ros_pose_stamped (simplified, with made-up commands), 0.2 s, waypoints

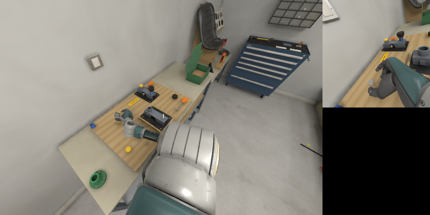R 529 -399 136, 86 0 -50, 1 -100 1, 36, tips 15 12 124, 15 82 125, 7 44 74, -10 40 66, -21 39 60. Base. Head -68 49. Camera 80 -77 750, 24 -61 -75, -93 -37 0
pose: {position: {x: 0.5288, y: -0.3992, z: 0.1358}, orientation: {x: 0.867, y: 0.003, z: 0.498, w: 0.001}}
gripper: {position: 0.0356}
thumb: {thumb_x: 0.0150, thumb_y: 0.0123, thumb_z: 0.1243}
index: {index_x: 0.0153, index_y: 0.0818, index_z: 0.1253}
middle: {middle_x: 0.0066, middle_y: 0.0440, middle_z: 0.0737}
ring: {ring_x: -0.0100, ring_y: 0.0402, ring_z: 0.0662}
little: {little_x: -0.0209, little_y: 0.0394, little_z: 0.0596}
base: {forward: 0.0000, left: 0.0000, turn_left: 0.000}
head: {pan: -1.194, tilt: 0.850}

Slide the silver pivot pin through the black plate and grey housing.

pose: {position: {x: 0.5330, y: -0.3994, z: 0.1311}, orientation: {x: 0.867, y: 0.004, z: 0.498, w: 0.001}}
gripper: {position: 0.0287}
thumb: {thumb_x: 0.0150, thumb_y: 0.0178, thumb_z: 0.1243}
index: {index_x: 0.0153, index_y: 0.0773, index_z: 0.1253}
ring: {ring_x: -0.0103, ring_y: 0.0403, ring_z: 0.0664}
little: {little_x: -0.0205, little_y: 0.0394, little_z: 0.0596}
base: {forward: 0.0000, left: -0.0001, turn_left: 0.000}
